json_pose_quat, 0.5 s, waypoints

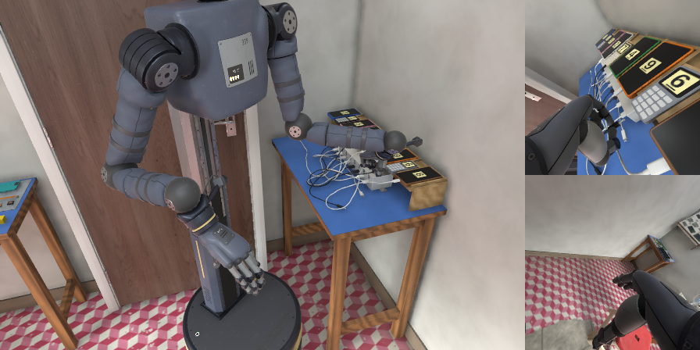R 340 -300 219, 0 0 -100, 99 17 0, 96, tips 15 -12 123, 21 106 124, 4 106 125, -13 107 122, -28 104 102. L 356 418 104, -3 2 -100, 80 -60 -4, 0, tips 18 -38 105, 19 -55 108, 7 -45 62, -10 -42 56, -22 -41 51. Base. Camera 752 -672 830, -55 64 -54, 78 62 -5
{"right": {"position": [0.340, -0.300, 0.219], "rotation": [0.000, -0.644, -0.765, 0.002], "gripper": 0.096, "thumb": [0.015, -0.012, 0.123], "index": [0.021, 0.106, 0.124], "middle": [0.004, 0.106, 0.125], "ring": [-0.013, 0.107, 0.122], "little": [-0.028, 0.104, 0.102]}, "left": {"position": [0.356, 0.418, 0.104], "rotation": [0.018, -0.895, -0.445, 0.010], "gripper": 0.000, "thumb": [0.018, -0.038, 0.105], "index": [0.019, -0.055, 0.108], "middle": [0.007, -0.045, 0.062], "ring": [-0.010, -0.042, 0.056], "little": [-0.022, -0.041, 0.051]}, "base": [0.000, 0.000, 0.000]}

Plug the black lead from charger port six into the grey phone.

{"left": {"position": [0.362, 0.424, 0.102], "rotation": [0.017, -0.895, -0.445, 0.009], "thumb": [0.020, -0.052, 0.097], "index": [0.022, -0.041, 0.099], "ring": [-0.011, -0.043, 0.056], "little": [-0.021, -0.041, 0.052]}}
